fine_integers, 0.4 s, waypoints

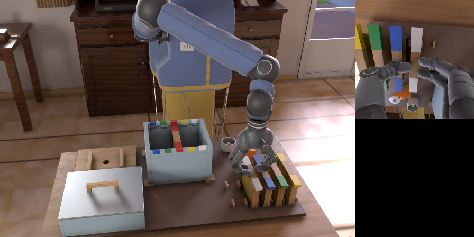R 921 60 117, 1 0 -100, 1 -100 0, 15, tips 0 -19 159, 15 18 160, -15 18 160. Base. Camera 1803 -281 893, -84 9 -53, 11 99 -1
92139,5951,11714,-31381,-138,-145,1467,0,-1943,15864,1517,1772,16006,-1517,1777,15993,0,0,0

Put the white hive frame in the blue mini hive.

89111,3502,21406,-31385,-135,-145,0,0,-1563,15660,1517,1618,15986,-1517,1628,15980,-3,-3,0
